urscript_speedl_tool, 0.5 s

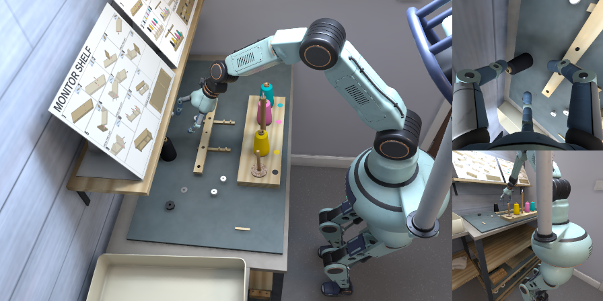R -211 1035 950, -57 82 -5, 77 51 -39, 76, tips 0 -46 147, 39 22 146, -40 23 147. Base. Camera 2053, -6 79 61, 100 8 0

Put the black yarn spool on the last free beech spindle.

speedl(in_tool([-0.089, -0.023, 0.115, 0.06, -0.07, 0.05]), a=5)
rq_move(119)
set_thumb([0.000, 0.000, 0.000])
set_index([0.000, 0.000, 0.000])
set_middle([0.000, 0.000, 0.000])
set_base([0.000, 0.000, 0.000])
